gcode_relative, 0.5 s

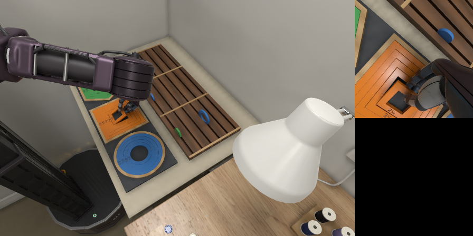R 301 -195 899, -63 19 -76, 72 -24 -65, 7, tips 13 29 105, 20 48 106, 5 49 106, -9 36 47, -19 35 42. Base. Camera 78 -711 1567, 42 40 -82, 68 -73 -1

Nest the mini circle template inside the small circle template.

G91 G1 X5.7 Y-1.2 Z-4.5 A-5.1 B-15.6 C1.2 S15.9
M100 (thumb) -0.1 -1.2 0.0
M100 (index) 0.0 3.6 -0.2
M100 (middle) 0.0 2.2 -0.4
M100 (ring) 0.2 -1.4 6.1
M100 (little) 0.0 -1.7 3.4
